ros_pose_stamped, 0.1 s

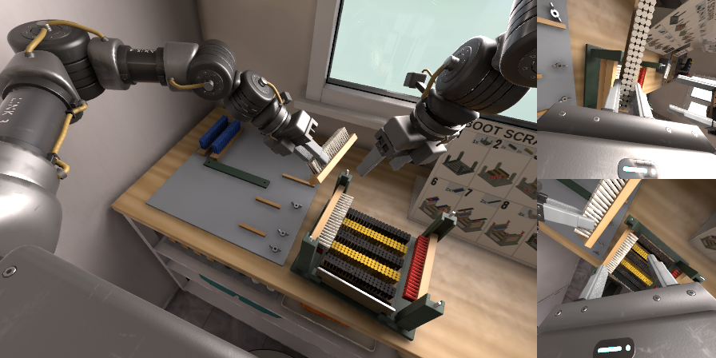R 516 -40 278, 10 28 -96, 66 -74 -15, 70. L 542 80 226, 15 -72 -67, -16 -69 71, 20. Base. Camera 123 30 630, 61 25 -76, 38 -93 0
right_pose: {position: {x: 0.5162, y: -0.0404, z: 0.2781}, orientation: {x: -0.928, y: -0.341, z: -0.096, w: 0.115}}
right_gripper: {position: 0.0701}
left_pose: {position: {x: 0.5416, y: 0.0805, z: 0.2260}, orientation: {x: 0.913, y: -0.044, z: 0.102, w: 0.391}}
left_gripper: {position: 0.0203}
base: {forward: 0.0000, left: 0.0000, turn_left: 0.000}

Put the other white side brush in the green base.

right_pose: {position: {x: 0.5280, y: -0.0512, z: 0.2927}, orientation: {x: -0.976, y: -0.133, z: -0.080, w: 0.155}}
left_pose: {position: {x: 0.5166, y: 0.0420, z: 0.2414}, orientation: {x: 0.881, y: -0.048, z: 0.079, w: 0.465}}
left_gripper: {position: 0.0003}
